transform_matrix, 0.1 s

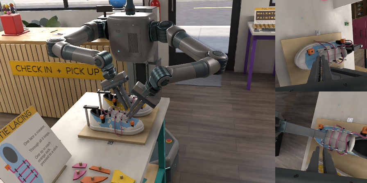R 590 209 943, 3 45 -89, 22 -87 -43, 12. L 637 239 927, 9 -59 -80, 12 -79 60, 5. Base. Camera 1606 741 1574, -82 -38 -43, -40 92 -6
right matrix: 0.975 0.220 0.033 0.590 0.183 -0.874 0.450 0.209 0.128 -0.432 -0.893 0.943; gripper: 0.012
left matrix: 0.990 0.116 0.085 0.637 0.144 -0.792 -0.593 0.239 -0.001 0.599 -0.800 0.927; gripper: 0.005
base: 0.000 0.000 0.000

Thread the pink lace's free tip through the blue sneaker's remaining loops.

right matrix: 0.987 0.158 -0.035 0.609 0.158 -0.886 0.436 0.214 0.038 -0.436 -0.899 0.976
left matrix: 0.993 0.113 0.016 0.652 0.100 -0.791 -0.604 0.248 -0.056 0.601 -0.797 0.943; gripper: 0.000
